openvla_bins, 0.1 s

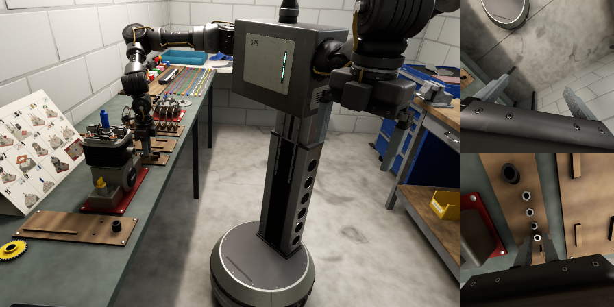R -346 -8 1192, -4 88 48, 7 -48 88, 22. L 204 -10 480, -5 87 49, 65 40 -65, 110. Base. Camera 1442, 5 -87 -49

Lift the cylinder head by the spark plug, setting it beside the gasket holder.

129 115 121 128 128 128 51 128 128 128 128 128 128 255 128 128 128
